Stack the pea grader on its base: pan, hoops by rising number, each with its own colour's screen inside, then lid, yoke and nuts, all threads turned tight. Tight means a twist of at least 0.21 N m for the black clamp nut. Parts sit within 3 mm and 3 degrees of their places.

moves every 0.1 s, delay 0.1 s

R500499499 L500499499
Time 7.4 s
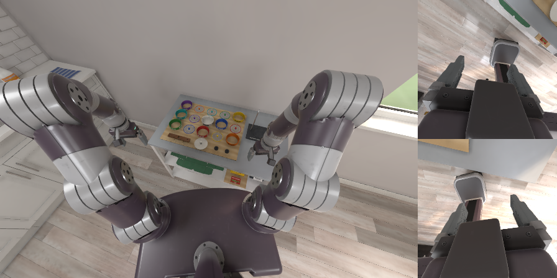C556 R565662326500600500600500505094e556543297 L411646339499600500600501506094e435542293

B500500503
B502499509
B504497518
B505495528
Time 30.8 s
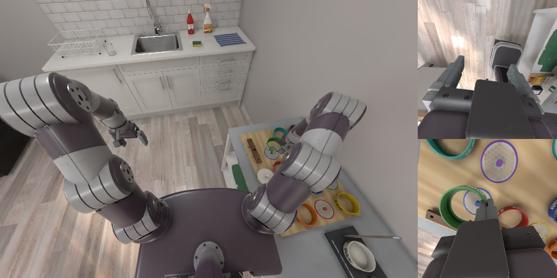C556 R612682347512598515575501434004e582567313 L411646339499600500600501507094e434542293

R508497440496519504500
R508497441495519504500
R509497441495519504500
R509497441496519504500
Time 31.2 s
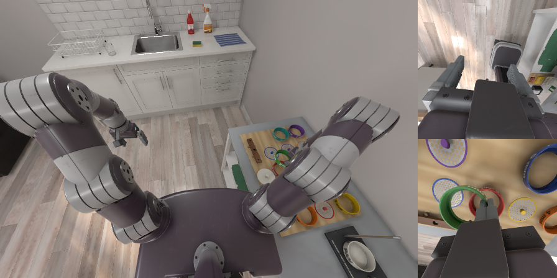C556 R615681322510599507554501416004e587562302 L411646339499600500600501506094e434542293

R508497441496519504500
R509497440496519503500
R509498440497519502500
R509498441498519502500
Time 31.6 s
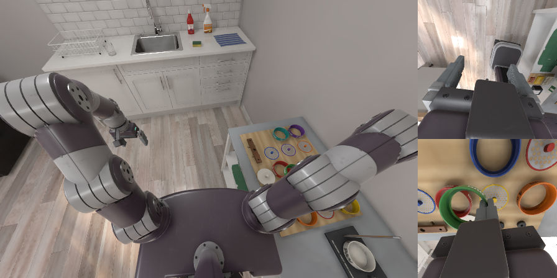C556 R619680298506600501529499404004e592559289 L411646339499600500600501506094e434542293

R509498442498519501500e512497466 Le500501500
R509498441498519500500
R509499441498519500500
R509499441498519499500
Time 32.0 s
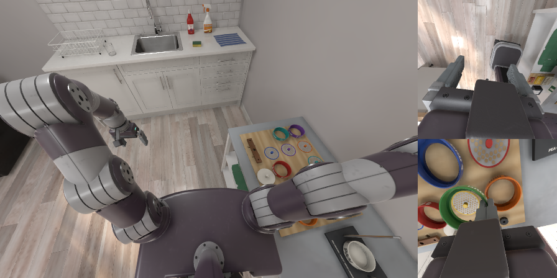C556 R622680273504600498502498400004e597557274 L411646339499600500600501506094e434542293

R509499442498519499500
R510500441498519498500
R510500441498518497500
R511501441498518496500
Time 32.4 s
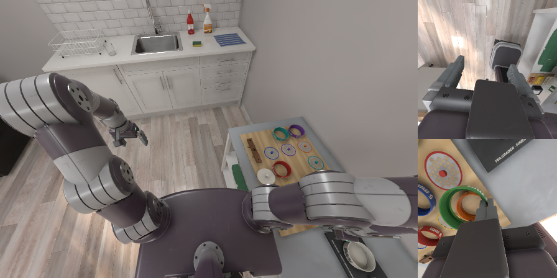C556 R626680249505600496474497403004e598558258 L411646339499600500600500506094e434542293

R514501443497518495500
R517501446497518495500
R524502452497517494500
R531503459497515494500
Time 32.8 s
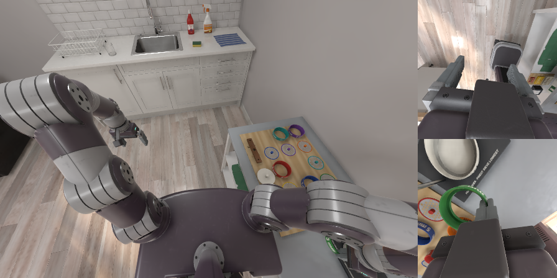C556 R632681226510599491450497414004e598561245 L411646339500600500600500506094e434542294

R538504473498511495500
R542504487499507495500
R536503498499504496500
R525501503
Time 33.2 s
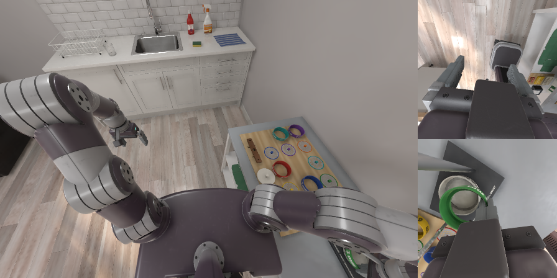C556 R648683217515598487438499422004e603569240 L411646339499600500600501506094e434542294

R513500502
hold
hold
hold
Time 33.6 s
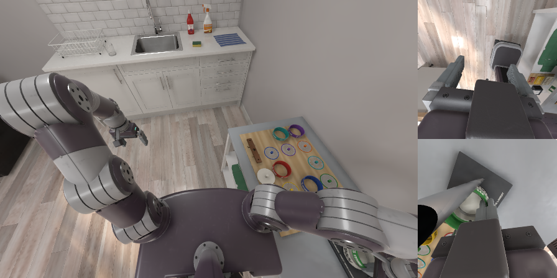C556 R653683217516598487437499422004e606571241 L411646339499600500600501507094e434542294

hold
hold
R499499501
R499499502
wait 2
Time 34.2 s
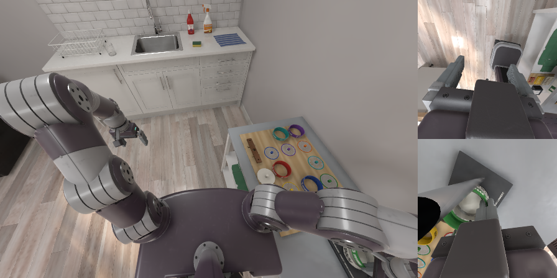C556 R653683217516598487437499422004e606571241 L411646339499600500600501507094e434542294

hold
R499504500
R499508499
R499509499
R499508500
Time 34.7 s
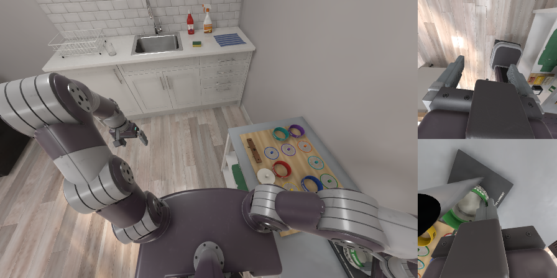C556 R653686217516598487437499422004e607574240 L411646339499600500600501506094e434542294

R499505501
hold
hold
R499499500500500499511
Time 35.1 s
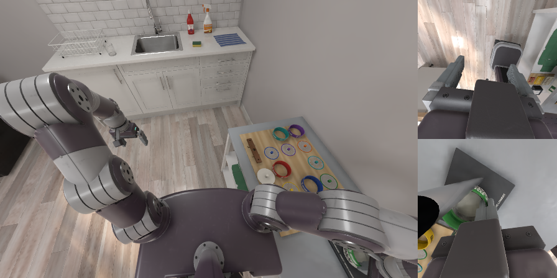C556 R653688217516598487437499422004e608575240 L411646339499600500600501506094e434542294

hold
hold
hold
R499497500
R499488500
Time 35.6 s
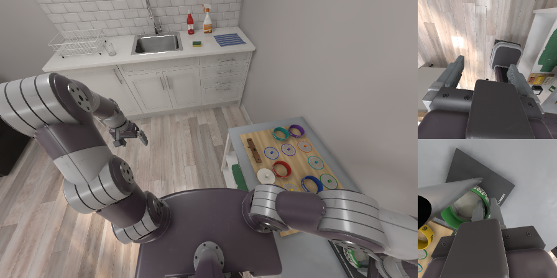C556 R653688217517598487437500422015e607574240 L411646339499600500600501506094e434542294

R498479500
R489478498500499501500
R479483496500498502500
R468490498501495504500
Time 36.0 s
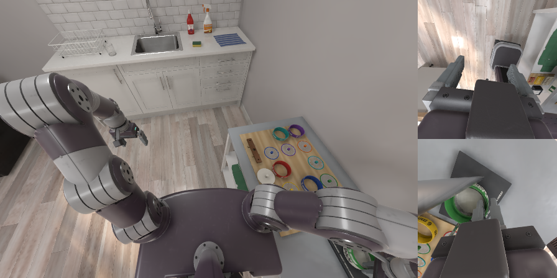C556 R651681217516598487438500422015e604569241 L411646339499600500600501507094e434542294

R460496502501493505500
R462500516501490506500
R469503531501488506514
R478505544502486505500
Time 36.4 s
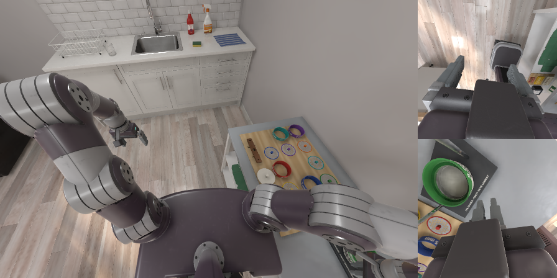C556 R636679219511599489446497416015e598563241 L411646339499600501600501507094e435542294

R487505552503485505500
R497505555502485503500
R507505556502485501500
R515504554502485500500
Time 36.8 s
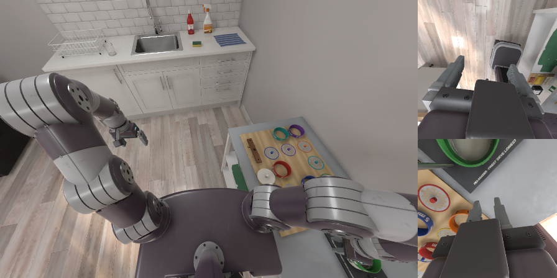C556 R631681239507600493465496406029e599561251 L411646339499600500600501506094e434542294

R522504552502485498500
R528503550502484496500
R531502549501484495500
R533502548501484495500
